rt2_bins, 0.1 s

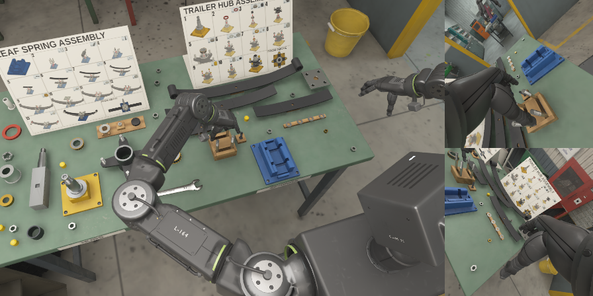R 452 -310 230, 0 0 -100, 91 42 0, 81, tips 13 -10 103, 18 89 104, 3 90 105, -11 90 102, -24 88 86. L 526 135 133, 0 0 -100, -4 100 0, 52, tips 13 5 104, 13 -83 106, 5 -36 62, -8 -34 55, -18 -33 50. Base. Camera 39 324 988, 45 -17 -88, -29 -96 3

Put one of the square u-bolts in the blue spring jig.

0 128 128 128 128 128 128 0 128 128 128 128 128 128 128 128 128 128 128 128 128 128 128 128 128 128 128 128 127 91 128 128 128 128 128 128 128 128 128 128 128 128 128 128 128 128 128 128
